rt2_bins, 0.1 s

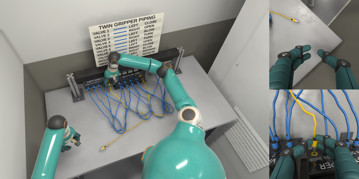R 611 -257 134, 11 16 -98, 55 81 19, 6, tips 0 -11 145, 12 10 146, -12 12 146. L 503 175 202, 1 0 -100, 0 100 0, 15, tips 0 17 146, 12 -16 146, -12 -15 147. Base. Camera 86 278 1128, 31 -49 -82, -83 -56 2

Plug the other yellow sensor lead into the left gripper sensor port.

0 128 128 128 128 128 128 255 128 128 128 128 128 128 128 128 128 128 128 128 128 128 128 224 128 128 128 128 128 128 128 128 128 128 128 128
